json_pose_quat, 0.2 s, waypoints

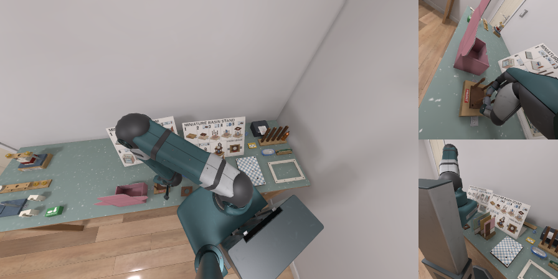R 365 239 81, 1 2 -100, 82 57 2, 0, tips 18 37 106, 19 55 108, 6 45 63. Base. Head -32 56. Camera 0 135 948, 48 -30 -83, -53 -85 0
{"arm": {"position": [0.365, 0.239, 0.081], "rotation": [0.001, -0.463, -0.886, -0.010], "gripper": 0.000, "thumb": [0.018, 0.037, 0.106], "index": [0.019, 0.055, 0.108], "middle": [0.006, 0.045, 0.063]}, "base": [0.000, 0.000, 0.000], "head": [-0.564, 0.974]}

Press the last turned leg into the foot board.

{"arm": {"position": [0.365, 0.238, 0.077], "rotation": [0.001, -0.463, -0.886, -0.006], "thumb": [0.020, 0.043, 0.104], "index": [0.021, 0.048, 0.104]}, "base": [0.000, 0.000, 0.001]}
